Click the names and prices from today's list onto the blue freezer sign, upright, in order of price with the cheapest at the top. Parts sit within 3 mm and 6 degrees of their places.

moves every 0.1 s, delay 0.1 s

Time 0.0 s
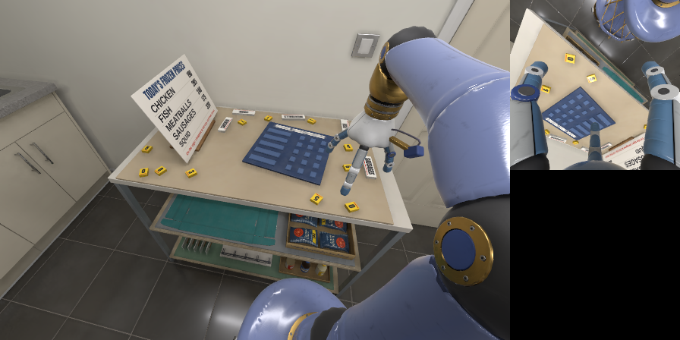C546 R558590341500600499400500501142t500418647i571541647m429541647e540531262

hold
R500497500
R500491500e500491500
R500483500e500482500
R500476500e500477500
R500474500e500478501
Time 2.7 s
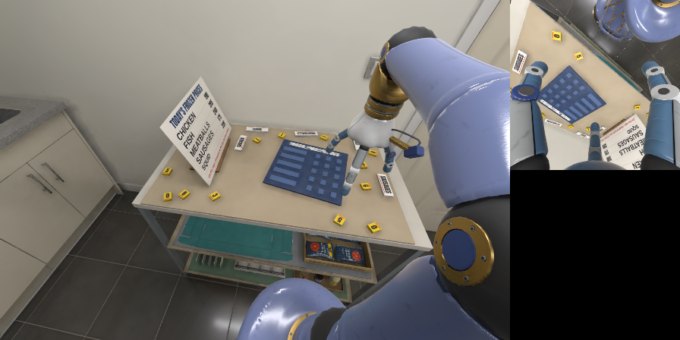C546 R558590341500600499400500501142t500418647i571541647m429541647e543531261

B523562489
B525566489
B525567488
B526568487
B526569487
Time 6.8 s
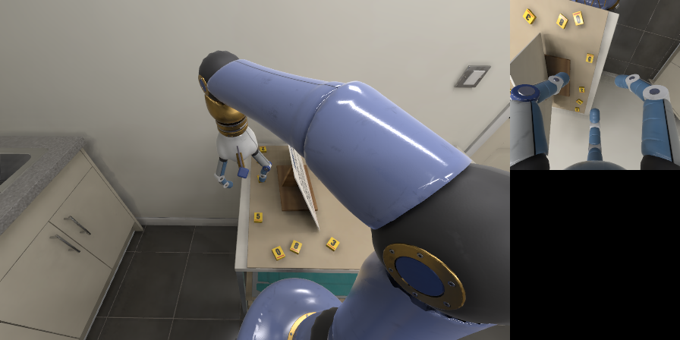C546 R488598343509599511406504533071t500450647i535520647m465520647e530532269

R472554522504508501500t500512499
R474555523505507501500t500508498i487493496m513493496
R474556522505507500500t500502500i499499500m501499500
R474554522504506500500t500501500i502501500m498501500e467518528
R474552522504505501500t500501501
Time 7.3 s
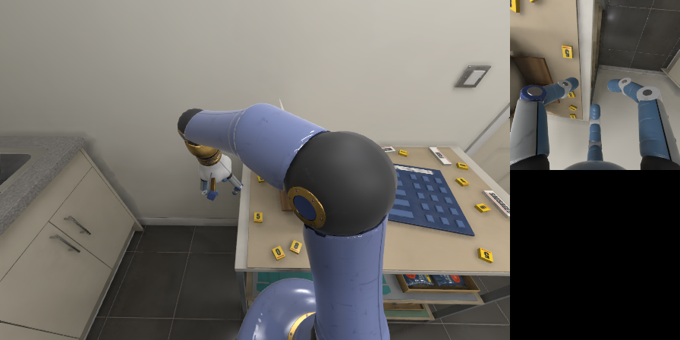C546 R474626354512598517411503546047t500464646i525515645m475515645e515537285

R477542518503504501500
R484530515503503500500
R500516521503503500500
R516506530503504501500
R528500540504507501500
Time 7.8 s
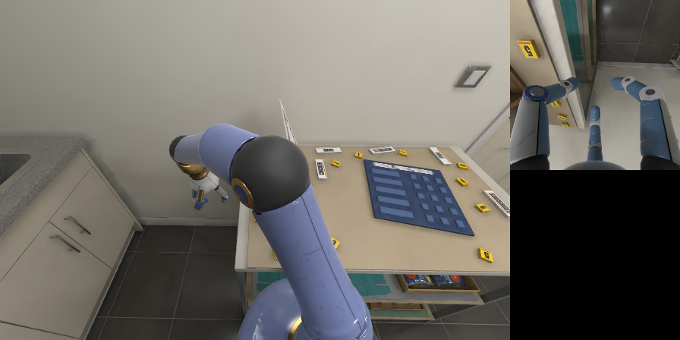C546 R465645364514597520415501553055t500465647i530518647m470518647e503547296

R533497547506509500500
R535496550507510500500
R535495551508511500500
R536495551508512500500
R535495550508512501500
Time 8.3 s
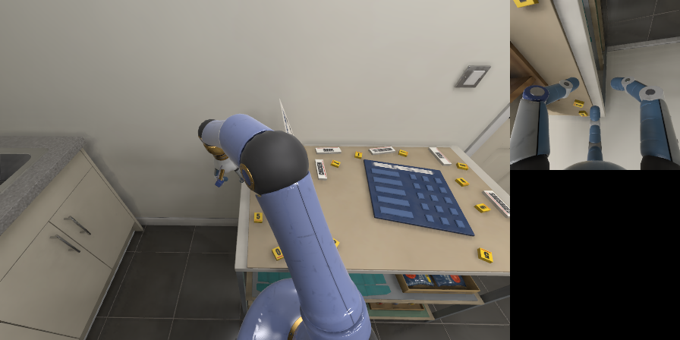C546 R481644389517595527425495566055t500465647i530518647m470518647e505552306

R535496550509512501500
R534497550509512501500
R534500550508511501500
R534503549508510501500
R529509542507508501500
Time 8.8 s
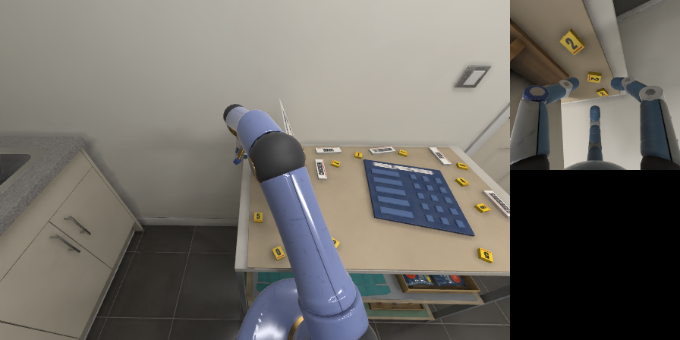C546 R499643415522591535442484580055t500465647i530518647m470518647e508562319

R522514533506505501500
R512514519504503501500
R505511508
R501507502501501500500
R500504501
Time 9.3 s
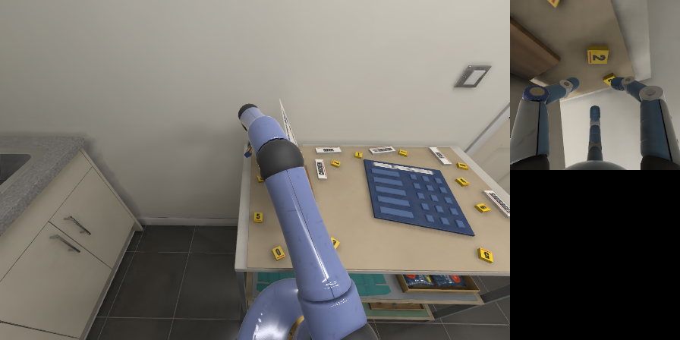C546 R509648430524589539450477583055t500465647i530518647m470518647e510572328

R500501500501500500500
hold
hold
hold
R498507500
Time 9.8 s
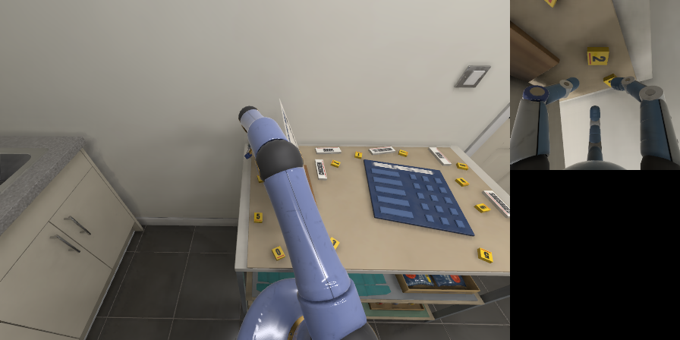C546 R510649430525588540450476583055t500465647i530518647m470518647e510573328

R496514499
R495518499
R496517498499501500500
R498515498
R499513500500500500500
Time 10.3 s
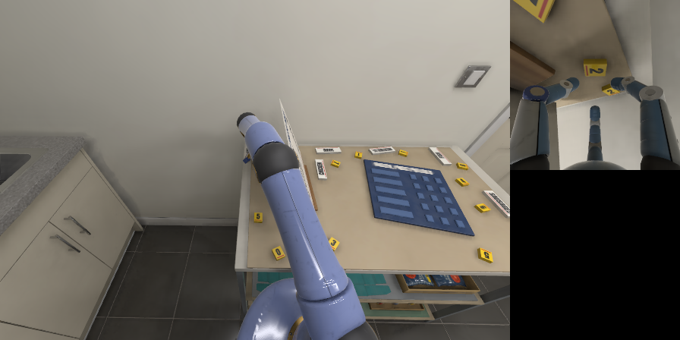C546 R508656430525589539450477584055t500465647i530518647m470518647e508575329

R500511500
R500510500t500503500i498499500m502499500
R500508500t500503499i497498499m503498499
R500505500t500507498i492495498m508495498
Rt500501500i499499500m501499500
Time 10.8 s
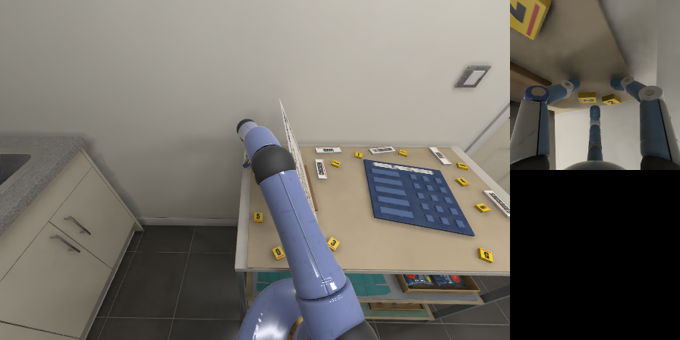C546 R508662429525589539451477584051t500467647i529517646m471517646e508578330

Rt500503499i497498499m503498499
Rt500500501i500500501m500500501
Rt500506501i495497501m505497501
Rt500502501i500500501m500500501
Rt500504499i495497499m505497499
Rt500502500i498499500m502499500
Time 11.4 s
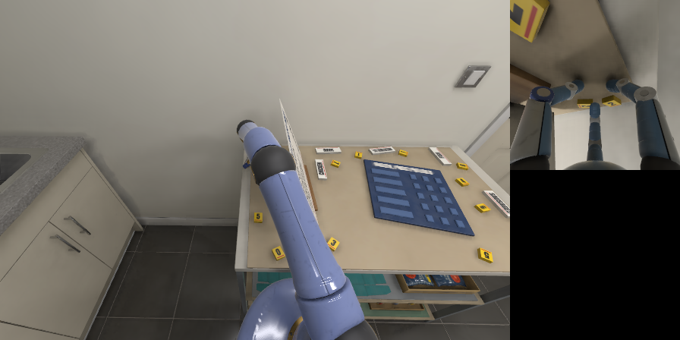C546 R508663429525589539450477584038t500473647i524514646m476513646e507578330

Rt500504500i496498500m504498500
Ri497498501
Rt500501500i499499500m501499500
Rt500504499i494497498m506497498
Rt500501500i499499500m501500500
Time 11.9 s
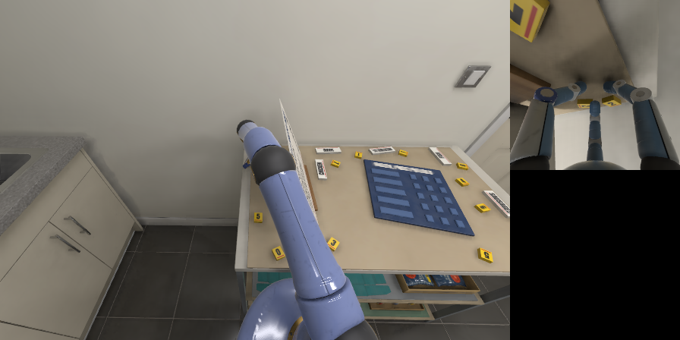C546 R508663430525589539450477584030t500477646i520511647m480512646e507578330

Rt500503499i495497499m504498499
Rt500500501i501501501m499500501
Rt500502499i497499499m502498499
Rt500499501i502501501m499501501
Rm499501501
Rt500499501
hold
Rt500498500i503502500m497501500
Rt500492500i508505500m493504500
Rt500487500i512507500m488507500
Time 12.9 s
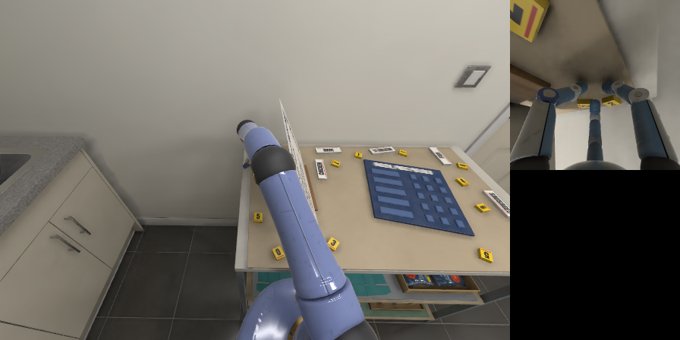C546 R508663429525589539450477584027t500478647i518510647m482511647e507578330

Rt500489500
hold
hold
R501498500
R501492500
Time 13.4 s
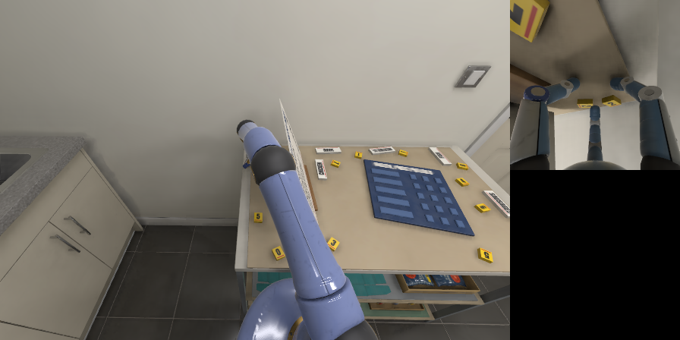C546 R508663430525589539450477584053t500466647i530517647m470517647e508578330

R500485500
R500482499
R500485499
R500492500
hold
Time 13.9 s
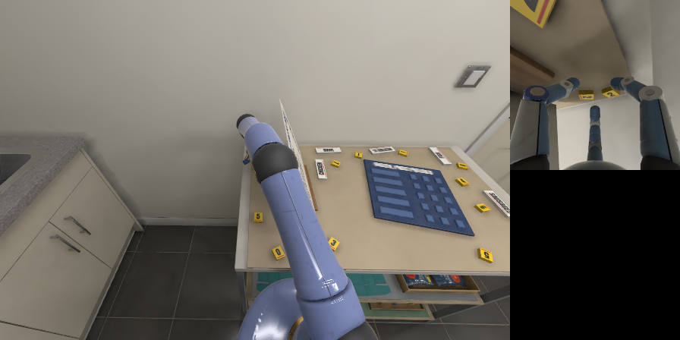C546 R508656429525589539450477584054t500465647i530517647m470518647e508575329

R501501500
hold
hold
hold
R501490489498510504500
